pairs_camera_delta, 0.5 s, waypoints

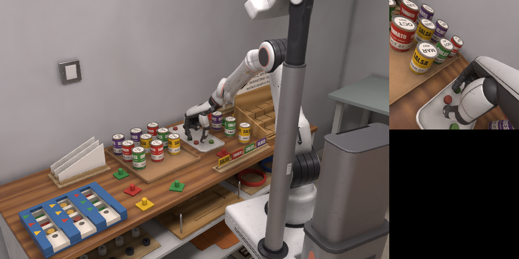R 7 36 1715, -2 89 45, -86 -25 44, 27, tips 21 33 177, 21 101 178, 9 62 105, -14 57 93, -30 55 85. Base. Camera 820, 0 -90 -44

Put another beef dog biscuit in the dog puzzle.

position x=+1 y=+8 z=+3 rotation rx=+0.2 ry=+0.6 rz=+0.1 grip=-10 thumb thumb_x=+0 thumb_y=+7 thumb_z=+0 index index_x=+0 index_y=-6 index_z=+0 middle middle_x=+0 middle_y=+0 middle_z=+0 ring ring_x=+0 ring_y=+0 ring_z=+0 little little_x=+1 little_y=+0 little_z=+0 | base forward=+0 left=+0 turn_left=+0.0
